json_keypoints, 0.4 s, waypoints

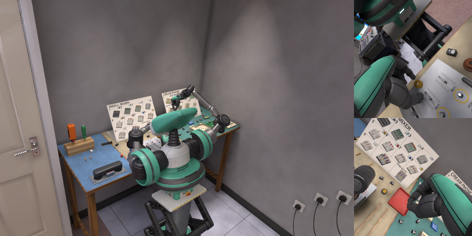R 470 -335 292, 2 1 -100, 98 17 2, 0, tips 15 42 124, 17 53 126, 7 44 68, -10 41 61, -21 41 55. L 360 -168 47, 0 -1 -100, 97 -26 0, 21, tips 17 -20 124, 15 -69 125, 7 -44 72, -10 -40 66, -22 -40 58. Base. Camera -785 764 1065, 66 -60 -45, -63 -77 8
{"right": {"points": [467.6, -336.0, 411.9, 460.3, -337.0, 291.7, 480.0, -333.6, 292.1], "thumb": [14.6, 41.8, 123.7], "index": [17.0, 53.3, 125.9], "middle": [6.6, 44.2, 68.4], "ring": [-9.8, 41.0, 60.6], "little": [-21.5, 40.5, 54.9]}, "left": {"points": [360.6, -167.7, 167.0, 380.3, -173.7, 47.0, 340.4, -163.0, 47.0], "thumb": [16.8, -20.3, 124.3], "index": [15.3, -69.5, 125.5], "middle": [6.7, -43.7, 71.7], "ring": [-9.9, -40.2, 65.7], "little": [-21.7, -39.8, 58.3]}, "base": [0.0, 0.0, 0.000]}

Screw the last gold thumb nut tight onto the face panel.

{"right": {"points": [467.7, -335.7, 412.0, 460.2, -336.8, 291.8, 480.2, -333.3, 292.2], "thumb": [14.7, 44.4, 122.1], "index": [17.3, 50.2, 124.9], "middle": [6.6, 44.3, 68.5], "ring": [-10.0, 40.8, 60.8], "little": [-21.1, 40.4, 55.1]}, "left": {"points": [361.1, -167.7, 178.9, 378.7, -172.9, 58.9, 343.1, -163.7, 58.9], "thumb": [14.5, -24.9, 124.4], "index": [14.4, -69.8, 125.7], "middle": [5.7, -43.7, 73.4], "little": [-20.9, -38.8, 59.7]}, "base": [-0.1, -0.1, 0.000]}
